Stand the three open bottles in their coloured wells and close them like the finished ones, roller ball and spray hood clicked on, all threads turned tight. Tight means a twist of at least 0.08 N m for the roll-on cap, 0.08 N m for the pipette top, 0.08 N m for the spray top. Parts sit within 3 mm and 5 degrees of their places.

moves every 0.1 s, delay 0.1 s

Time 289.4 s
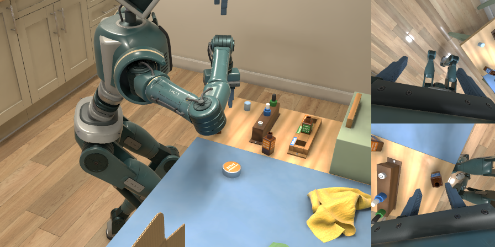C533 R531698575501600500400501490053e517661503 L536650676500600499514500401110e480611725

hold
R500500500
hold
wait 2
R498509500
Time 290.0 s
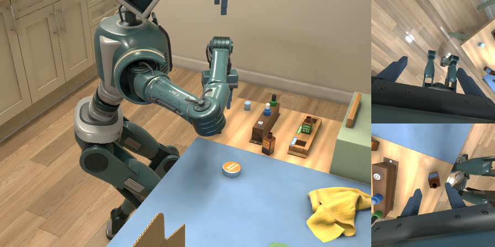C533 R530698575500600501400500490053e517661503 L536650676500600500514500401110e480611725

R497519501500500500492
R498527500
R499530500500500500491
R499526500
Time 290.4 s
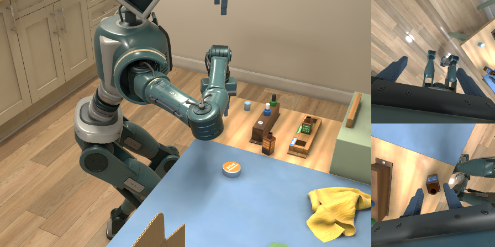C533 R529707575500600501400500490041e516664502 L536650676500600500514500401110e480611725

R499516500500500499461
R500507500
hold
hold
